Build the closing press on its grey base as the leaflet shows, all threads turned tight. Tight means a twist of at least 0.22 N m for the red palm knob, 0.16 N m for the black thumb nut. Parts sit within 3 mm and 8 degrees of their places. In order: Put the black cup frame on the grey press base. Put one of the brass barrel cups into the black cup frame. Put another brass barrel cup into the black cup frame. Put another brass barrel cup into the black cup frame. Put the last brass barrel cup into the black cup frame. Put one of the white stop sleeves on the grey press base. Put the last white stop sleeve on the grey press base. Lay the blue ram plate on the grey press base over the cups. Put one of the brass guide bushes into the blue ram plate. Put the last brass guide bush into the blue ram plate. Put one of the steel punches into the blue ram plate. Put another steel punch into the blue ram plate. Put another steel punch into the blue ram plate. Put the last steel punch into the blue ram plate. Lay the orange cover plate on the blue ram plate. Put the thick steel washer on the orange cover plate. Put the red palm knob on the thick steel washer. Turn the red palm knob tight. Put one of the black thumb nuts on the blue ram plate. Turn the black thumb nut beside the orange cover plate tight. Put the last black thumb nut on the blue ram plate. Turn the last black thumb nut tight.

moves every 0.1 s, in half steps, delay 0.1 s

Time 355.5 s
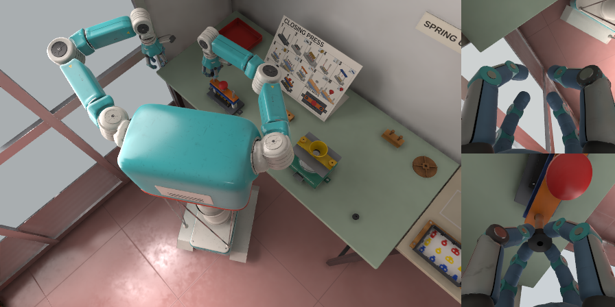C567 R465780472497600501405497469019t500486624i517500622m500518623r484500623e521732425 L410748466500600500586500448032t500523623i523500623m500478623r477500623e344702438

R496500501500608500500
R496500501500610500500
R496500503500610502500
R496500503500610502500
R496500503502608502500
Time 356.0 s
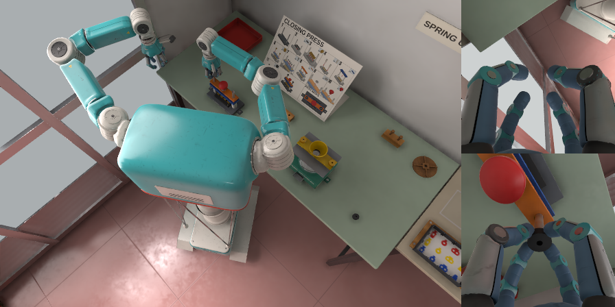C567 R465780472499600503422498563019t500485624i517500622m500517623r485500623e521734424 L410748466500600501586500448032t500523623i523500623m500478623r477500623e344702438

R497500505502608500500e489504498
R497500505500610500500
R497500505500610500500
R499500504502610502500
R499500504502608500500
